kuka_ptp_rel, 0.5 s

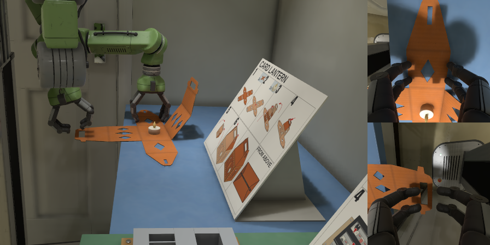R joints -99 -39 25 109 125 119 57, 116 -5 18, 26 0 -97, -97 0 -26, 29, tips 18 -23 131, 18 22 130, -18 22 130, -18 -23 130. L joints -16 -35 52 76 38 -115 -126, 357 115 15, -1 0 -100, 100 0 -1, 71, tips 19 44 146, 18 -43 146, -18 -44 146, -18 43 145. Torso joints 768. Base. Camera 143 -1179 436, 24 92 -31, 97 -23 6

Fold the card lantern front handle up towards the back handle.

R: PTP_REL {A1 0.91, A2 2.55, A3 -2.91, A4 -3.05, A5 3.24, A6 -4.83, A7 3.33}
R: GRIP(27.8)
R: SET_thumb({thumb_x 0.0, thumb_y 2.7, thumb_z 0.2})
R: SET_index({index_x 0.0, index_y -1.0, index_z 0.1})
R: SET_middle({middle_x 0.0, middle_y -1.1, middle_z 0.1})
R: SET_ring({ring_x 0.0, ring_y 1.6, ring_z 0.0})
L: PTP_REL {A1 0.02, A2 0.08, A3 -0.03, A4 -0.06, A5 -0.01, A6 0.02, A7 -0.04}
L: GRIP(74.9)
L: SET_middle({middle_x 0.0, middle_y 1.1, middle_z 0.8})
